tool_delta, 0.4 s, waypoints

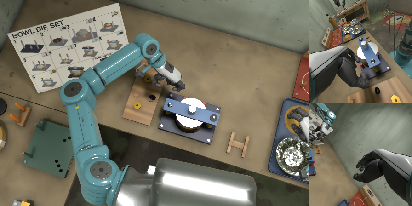R 435 1177 275, -17 86 48, -25 -51 83, 19, tips 15 30 125, 23 64 125, 6 64 125. L 29 1312 433, -15 95 -26, -97 -10 20, 25, tips 17 -19 106, 16 -75 108, 6 -43 74. Base. Camera 1489, -1 96 28, 100 1 0

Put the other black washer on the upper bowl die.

R500497504500500500501t500500500i500500500m500499500 L471545544493508516499t500500500i500500500m500500500 B500500500
